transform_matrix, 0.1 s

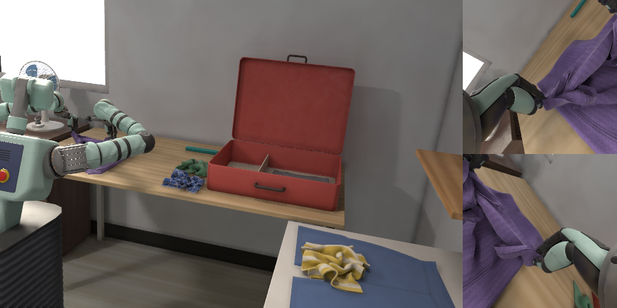R 628 -112 136, 6 0 -100, 99 14 6, 1, tips 10 34 103, 15 47 105, 3 50 105. L 637 102 138, 6 0 -100, -99 14 -6, 0, tips 10 -47 98, 17 -45 105, 2 -44 103. Base. Camera -1154 -1109 748, 93 21 -31, 24 -97 8
right matrix: -0.137 0.989 0.056 0.628 0.990 0.138 -0.004 -0.112 -0.011 0.055 -0.998 0.136; gripper: 0.001; thumb: 0.010 0.034 0.103; index: 0.015 0.047 0.105; middle: 0.003 0.050 0.105
left matrix: -0.141 -0.988 0.057 0.637 -0.990 0.141 0.004 0.102 -0.012 -0.056 -0.998 0.138; gripper: 0.000; thumb: 0.010 -0.047 0.098; index: 0.017 -0.045 0.105; middle: 0.002 -0.044 0.103
base: 0.000 0.000 0.000

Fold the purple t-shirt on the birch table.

right matrix: -0.138 0.989 0.050 0.609 0.990 0.138 -0.004 -0.115 -0.011 0.049 -0.999 0.127; gripper: 0.000; thumb: 0.016 0.059 0.090; index: 0.016 0.030 0.097; middle: 0.004 0.040 0.101
left matrix: -0.142 -0.989 0.051 0.618 -0.990 0.142 0.006 0.106 -0.013 -0.050 -0.999 0.127; thumb: 0.016 -0.059 0.091; index: 0.017 -0.029 0.097; middle: 0.004 -0.038 0.100
